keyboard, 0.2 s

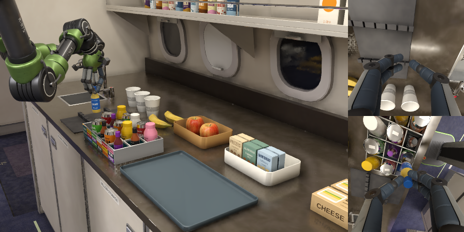R -306 369 1402, -2 100 -4, -56 -5 -83, 7, tips 0 -12 145, 12 12 146, -12 13 147. L -388 452 1713, 0 100 0, -52 0 85, 12, tips 0 15 145, 12 -14 147, -12 -14 146. Base. Camera 579, 0 32 95, 100 1 0

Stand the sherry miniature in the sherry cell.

R> a11 r1 w17 q3 x7
